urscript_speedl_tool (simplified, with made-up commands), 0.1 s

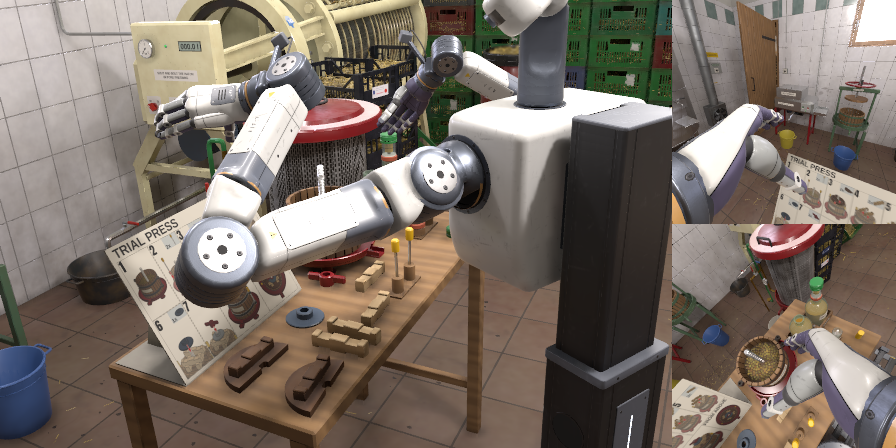R 88 379 1543, -72 67 -20, 5 34 94, 96, tips 15 -12 123, 21 106 124, 4 106 125, -13 107 122, -28 104 102. L -254 258 1091, -46 67 58, 89 38 27, 96, tips 15 12 123, 21 -106 124, 4 -106 125, -13 -107 122, -28 -104 102. Base. Camera 1530, -2 38 92, 100 7 0

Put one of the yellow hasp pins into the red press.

right: speedl(in_tool([0.000, 0.000, 0.000, 0.00, 0.00, 0.00]), a=5)
right: rq_move(0)
right: set_thumb([0.000, 0.000, 0.000])
right: set_index([0.000, 0.000, 0.000])
right: set_middle([0.000, 0.000, 0.000])
right: set_ring([0.000, 0.000, 0.000])
right: set_little([0.000, 0.000, 0.000])
left: speedl(in_tool([0.000, 0.000, 0.000, 0.00, 0.00, 0.00]), a=5)
left: rq_move(0)
left: set_thumb([0.000, 0.000, 0.000])
left: set_index([0.000, 0.000, 0.000])
left: set_middle([0.000, 0.000, 0.000])
left: set_ring([0.000, 0.000, 0.000])
left: set_little([0.000, 0.000, 0.000])
set_base([0.131, -0.269, 0.47])
